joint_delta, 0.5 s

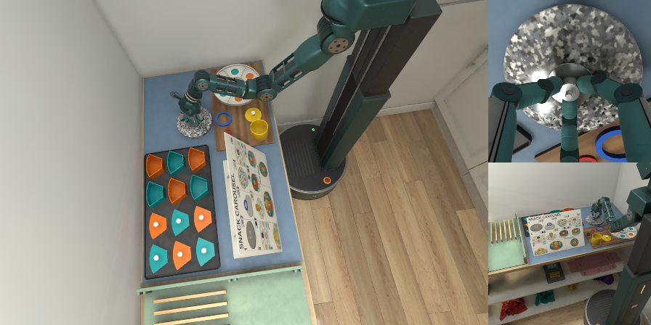R joints 6 35 80 18 -73 155, 643 -21 37, 10 1 -99, -93 -35 -10, 17, tips 0 -18 151, 15 9 152, -13 7 151. Torso joints 669. Base. Camera 434 668 1117, 1 -37 -93, -99 14 -6

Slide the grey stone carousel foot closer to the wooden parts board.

R496500496505501502488t500499500i500500501m499500500 B500500500
